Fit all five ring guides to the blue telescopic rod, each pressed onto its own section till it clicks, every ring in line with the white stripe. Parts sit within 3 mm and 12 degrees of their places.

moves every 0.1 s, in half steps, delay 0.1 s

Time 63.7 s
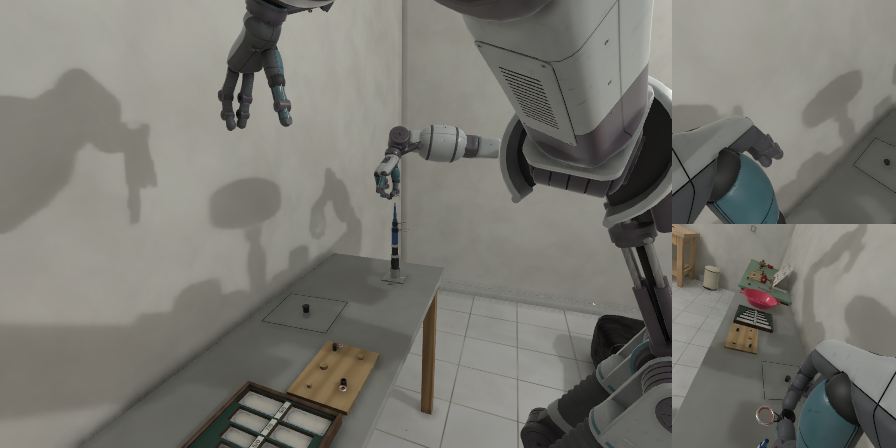C516 R546569577506599485427494432005t524539632i527573635m509556579e667531585 L464494421499600501577501436119t521514652i530370654m506370654e522469299

R504500510
R501500503
hold
hold
R508502492
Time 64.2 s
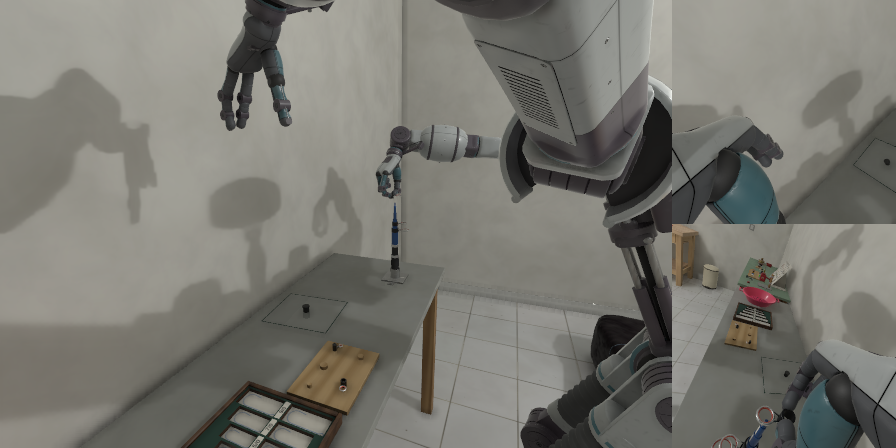C516 R547569581506599485427494432005t524539632i527573635m509556579e668531585 L464494421499600501577501436119t521514652i530370654m506370654e522469299

R513506484499500502500
R517512481
R515520485
R508532492
R502546496
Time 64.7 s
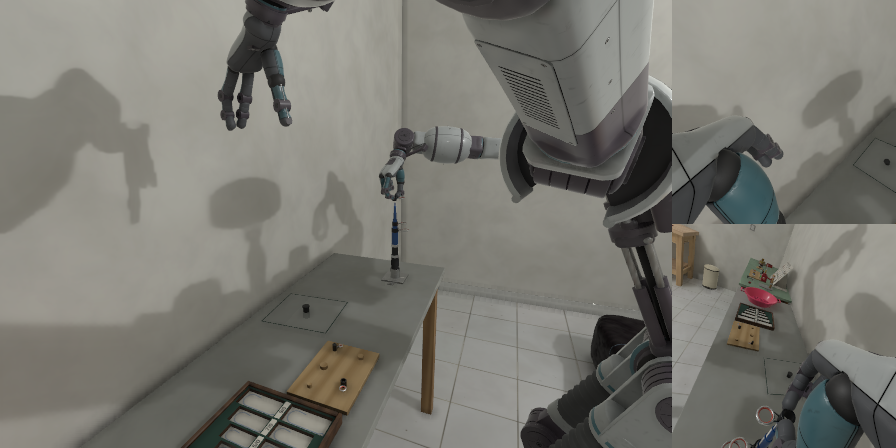C516 R550572578505599485427494432005t524539632i527573635m509556579e672532584 L464494421499600501577501436119t521514652i530370654m506370654e522469299

R500550500
R499544502e501508498
R500532500
R500522500
R501524498
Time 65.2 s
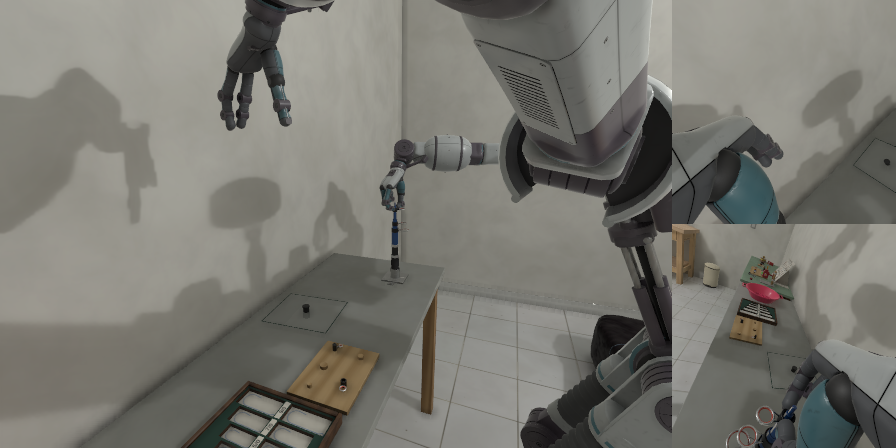C516 R550583578505599485427494432005t524539632i527573635m509556579e673535584 L463494421499600501577501436119t521514652i530370654m506370654e522469299

R500528500
R500528500
R500522500
R500510500
hold
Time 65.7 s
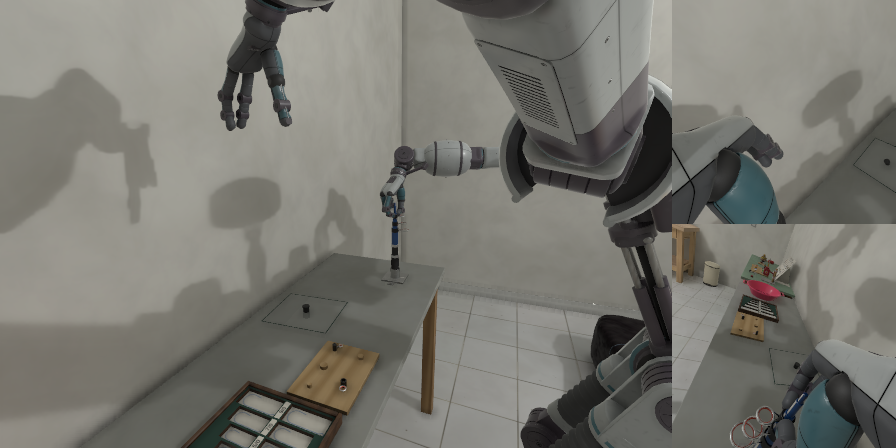C516 R550589578505599485427493432005t524540632i527573635m509556579e673538583 L464494421499600501577501436119t521514652i530370654m506370654e522469298

hold
Rt501510497i502490495
Rt502518492i504483490m500500501
Rt503525488i505477485
Rt503525487
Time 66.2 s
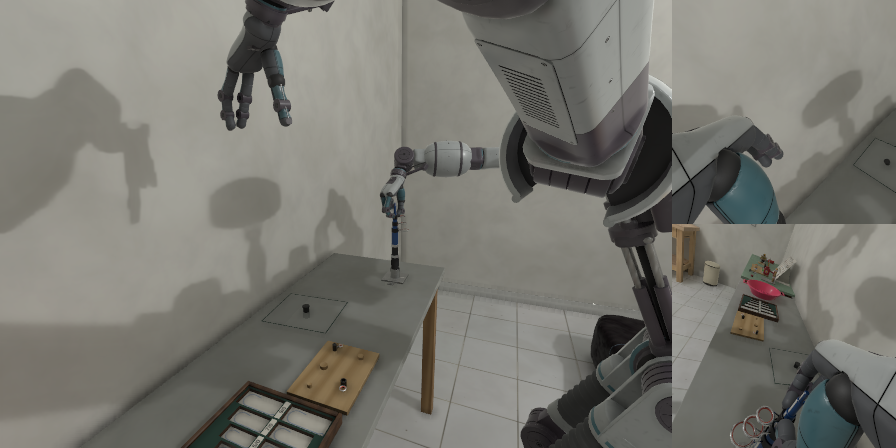C516 R550589578505599485427494432004t524540633i527573635m509556580e673538583 L464494421499600501577501436119t521514652i530370654m506370654e522469299

Rt503526487i505475484m500500499
hold
hold
R501502498
R501504498
R501508498
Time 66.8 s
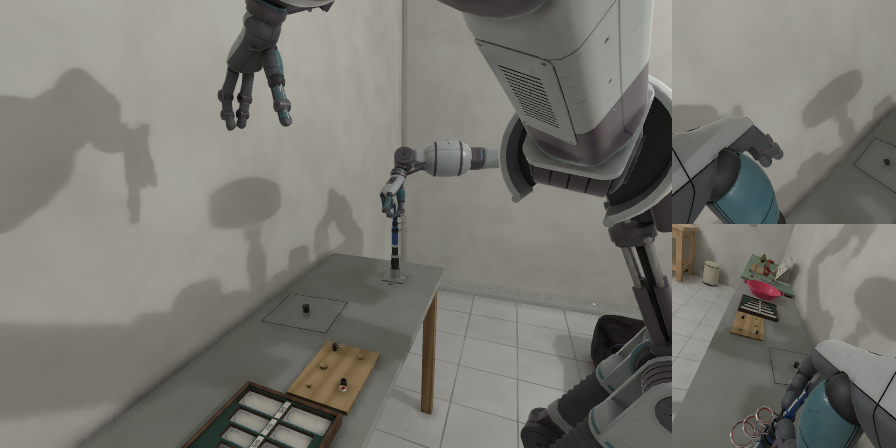C516 R550589578505599485427493432004t524541633i528573636m509556579e673538583 L464494421499600501577501436119t521514652i530370654m506370654e522469299

R501514498
R501522498
R501532498
R501540498
R501546498
R501544498
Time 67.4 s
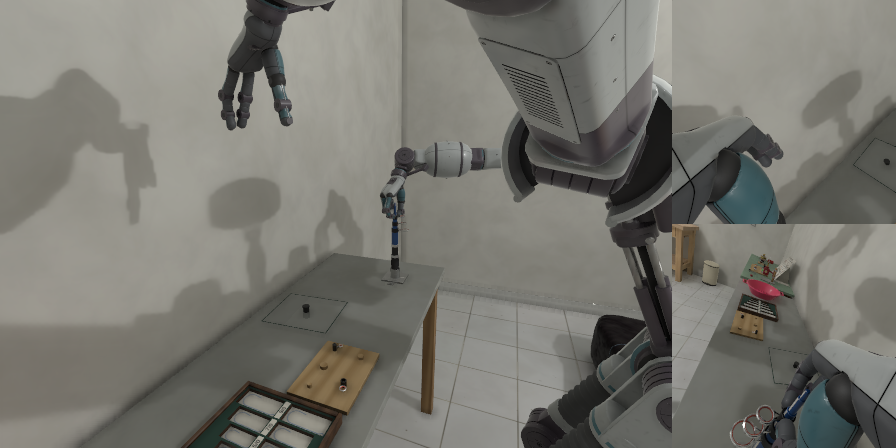C516 R550591578504599485427493432004t524540632i528573635m509556579e672539583 L464494420499600501577501436119t521514652i530370654m506370654e522469299

hold
R503526499
R503512499e504496502
R501500498
R501490498
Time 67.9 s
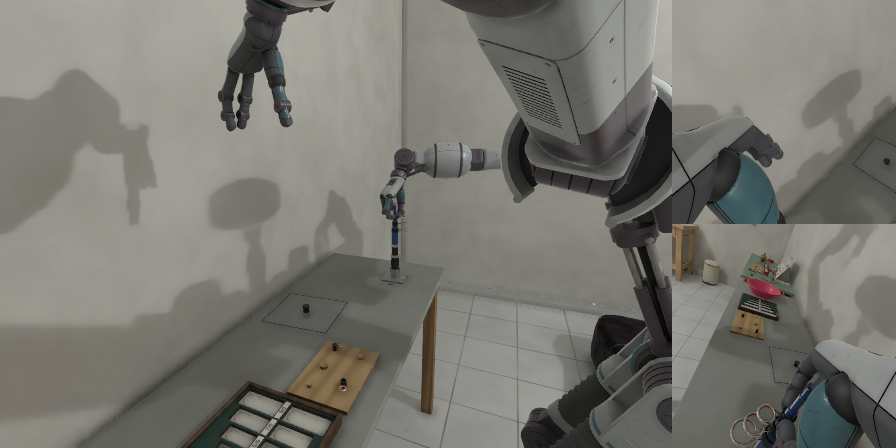C516 R550591578505599485427494432005t524539632i528573635m509556579e672539583 L464495420499600501577501436119t521514652i530370654m506370654e522469299

R501488498
hold
hold
hold
Rt503520489i503480487
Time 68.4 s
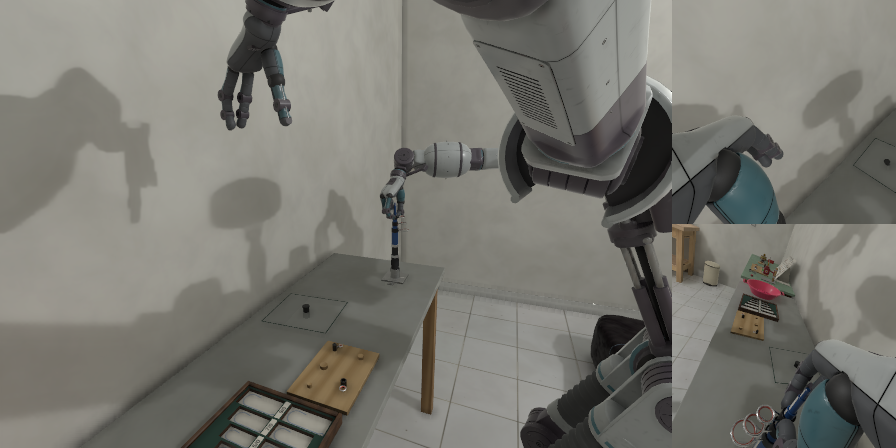C516 R550590578505599485427493432004t523541634i528573636m509556579e673538583 L463494421499600501577501436119t521514652i530370654m506370654e522469299

Rt501507497i501493496
Rt500499500i500501500
hold
Rt500499500i500501500
Ri500501499
Rt501498499i500503499
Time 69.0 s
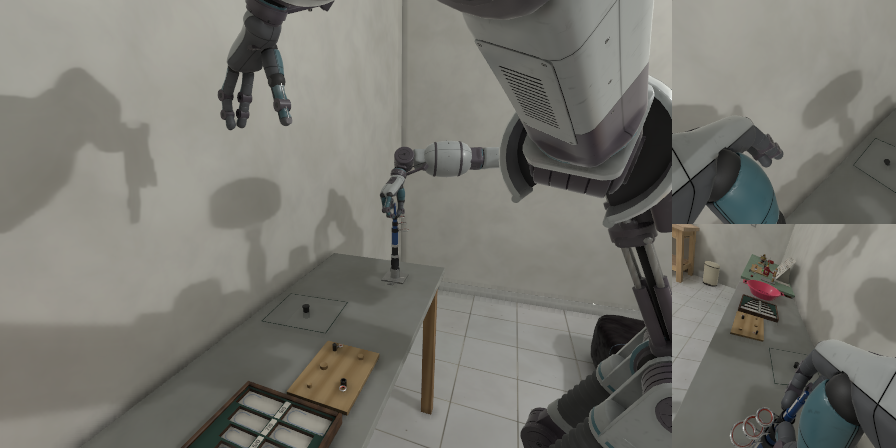C516 R550589577505599485427493432007t523538634i528574637m509556579e673538583 L464494421499600501577501436119t521514652i530370654m506370654e522469298

Rt501494499i499508500m500499504
Rt501492499i498509500m500500507
Rt501494499i498506499m500500507
Rt501499500i499502499m500500508
Rt500502500m500499506
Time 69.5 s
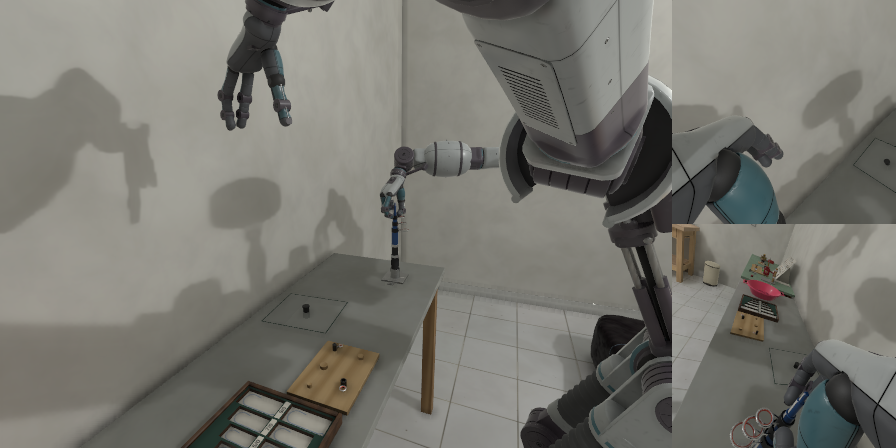C516 R550589577505599485427494432019t524530633i526583635m509555586e673538583 L464494421499600501577501436119t521514652i530370654m506370654e522469299

R499498502t500503500m500499506
R498490504
R495476507
R488454512
R480436516
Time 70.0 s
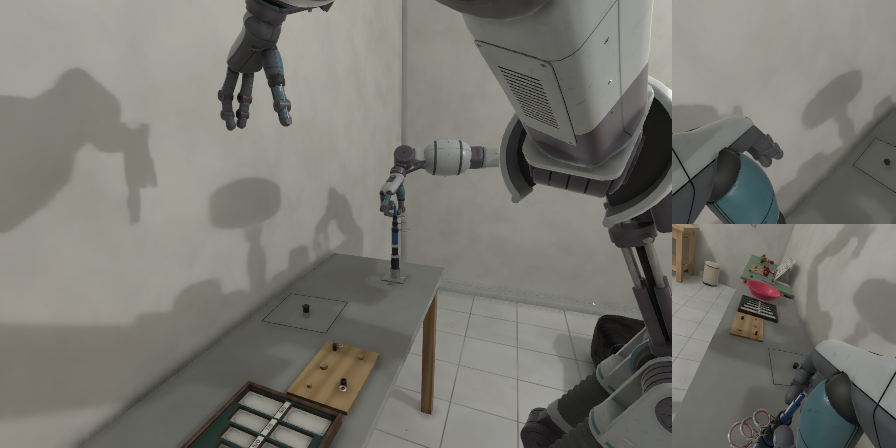C516 R550587578505599485427493432015t524533633i526583635m509554593e672537583 L464494421499600501577501436119t521514652i530370654m506370654e522469299

R472426504500502500500i500498499e474472506
R469426481500504500500i500499500
R471448440502506501500t500501500i500498500
R476480406502510501500i500501500
R478494391502514501500i500501500e506498500
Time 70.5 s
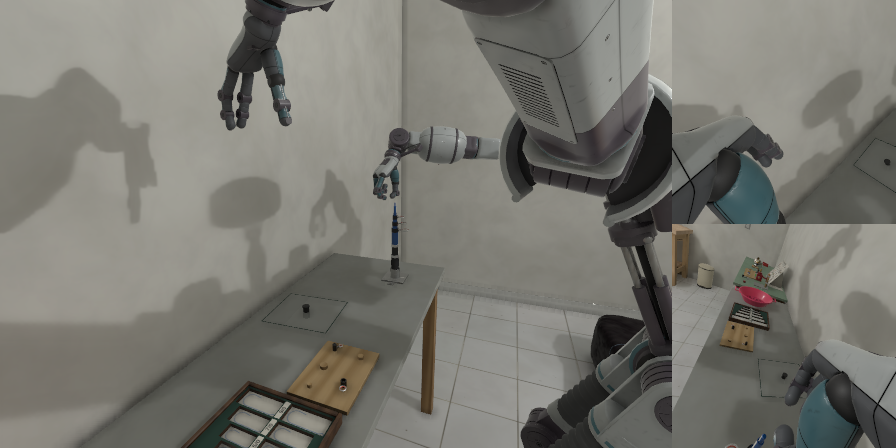C516 R543570575505599485425494434014t524534633i526582635m509554593e667532585 L463494421499600501577501436119t521514652i530370654m506370654e522469299

R477494389500516500500e504494502
R477496389499518502500e497494501
R475500388499520502500t500499500e493498501
R477502389501520503500e485498500
R478506387502520501500e476500501
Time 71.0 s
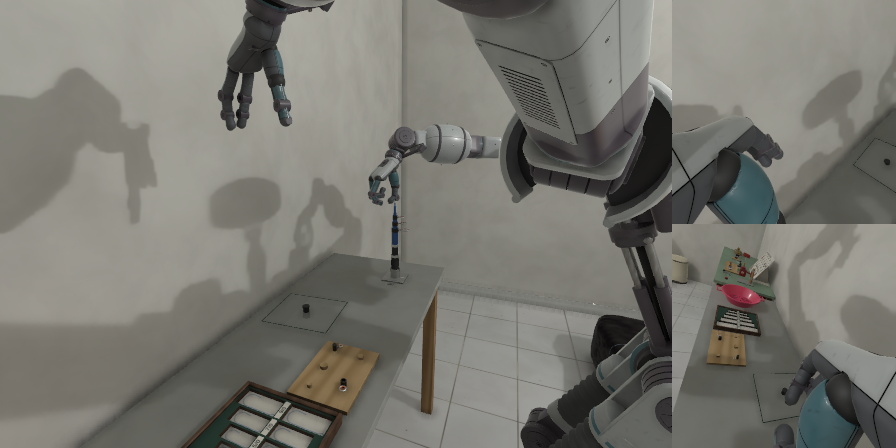C516 R537569543503599486415495447014t524534633i526583635m509554593e665531585 L464494421499600501577501436119t521514652i530370654m506370654e522469299

R477510389502522501500e470502500
R479520389501524503500e461508499
R479524389501524503500e455514499
R480530392501524503500e444522494
R479536394502524501500e434526492
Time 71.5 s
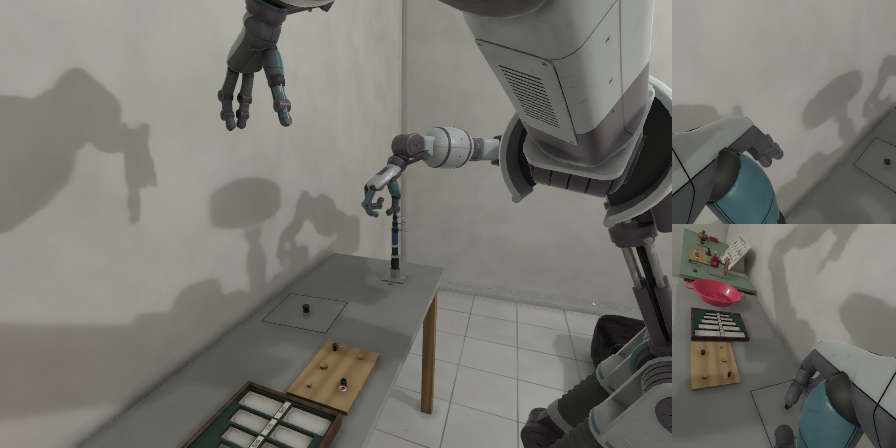C516 R531574515500599488406496465015t524534633i526583635m509554593e654533584 L464494421499600501577501436119t521514652i530370654m506370654e522469299

R480544396502524501500
R482550397502526501500
R482552402501526503500
R482558404502526501500
R484562404502524501500e407566457
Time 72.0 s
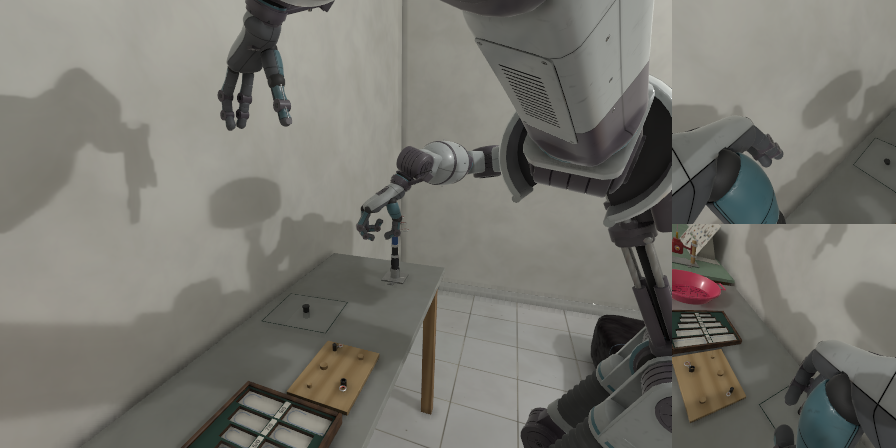C516 R526586489497599489401496487015t524534633i526583635m509554593e633546579 L463494421499600501577501436119t521514652i530370654m506370654e522469299

R484562404504524502500e406568450
R485562405504524502500e408574440
R484562404502526501500e408576429
R483564406502524501500
R483564406504522500500
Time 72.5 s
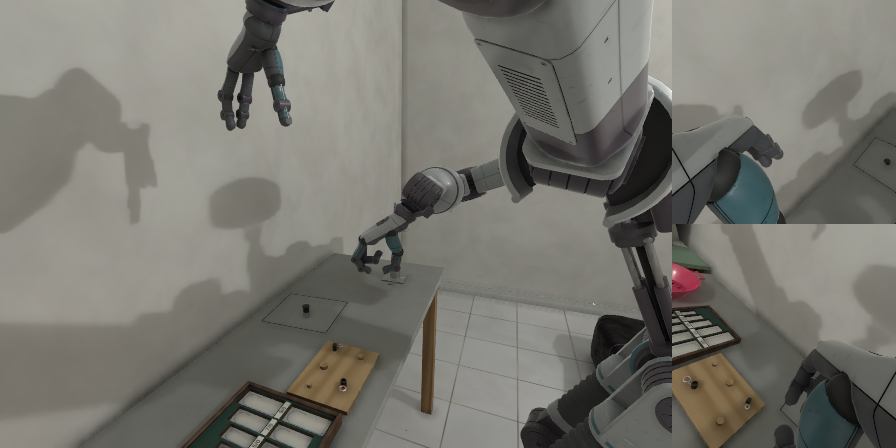C516 R522602464495600492401496510015t524534633i526583635m509554593e609565563 L464494421499600501577501436119t521514652i530370654m506370654e522469299

R485564407504522500500e421570409
R480564407504522500500e427566405
R477568410502520501500e437562402
R472570412502518501500e446558402
R464572420502518501500e451552404
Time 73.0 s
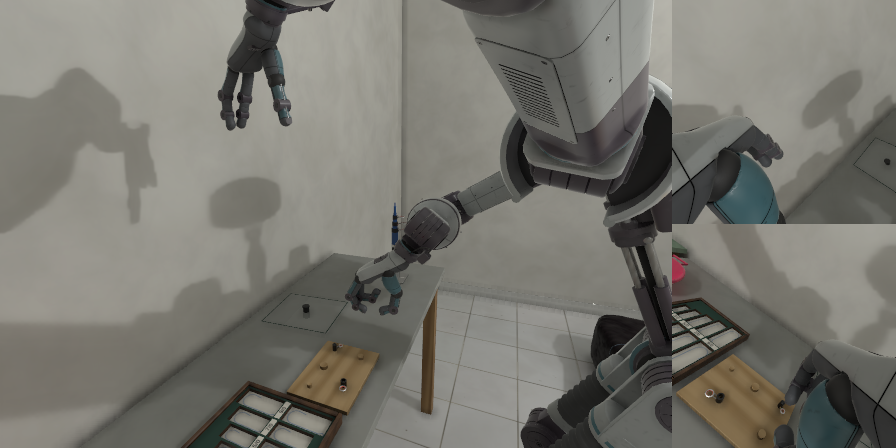C516 R516619441494600495404496528015t524534633i526583635m509554593e592582538 L464494421499600501577501436119t521514652i530370654m506370654e522469299

R456574428503516499500e457544406
R453574435503514499500e465540412
R454564448502512501500e472530426
R460552462501508503500e480520444
R473536476501504503500
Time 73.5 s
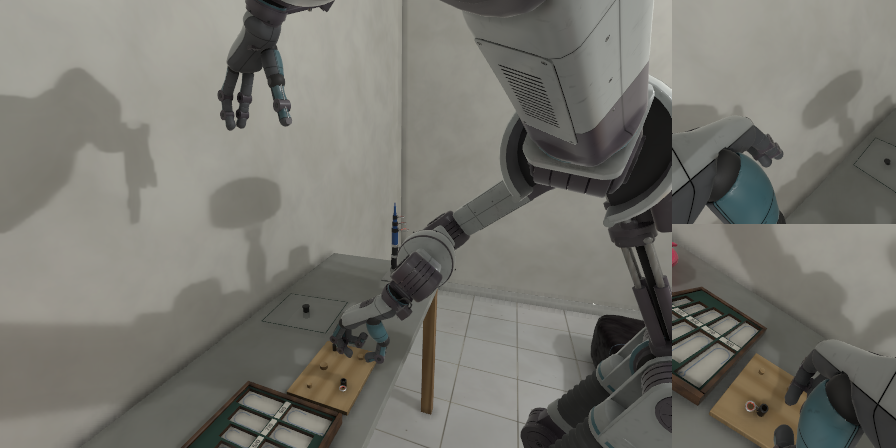C516 R506635425494600497408496540015t524534633i526583635m509554593e584590520 L463494421499600501577501436119t521514652i530370654m506370654e522469299

R485520489500502500500
R494510498
R497504501
hold
R500500500
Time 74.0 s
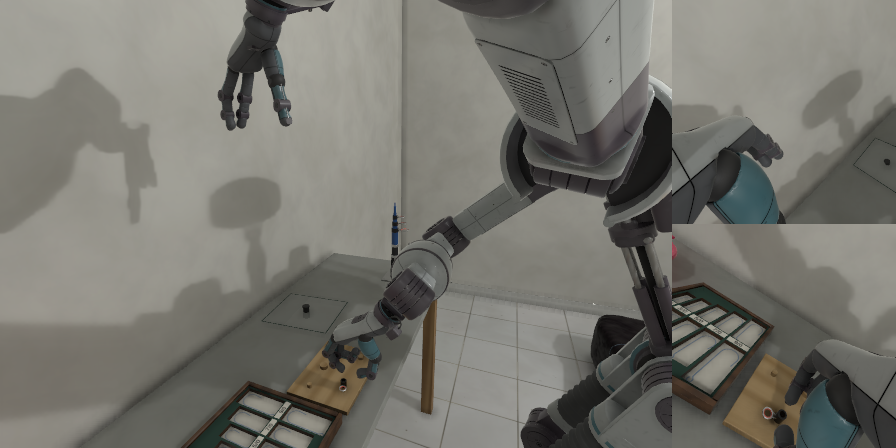C516 R502640421494600498409495542015t524534633i526583635m509554593e582592515 L464494421499600501577501436119t521514652i530370654m506370654e522469299

R500500500
R494506504
R487514510
R480524518
R476532520t500501500i500499500
R482534516e505502504
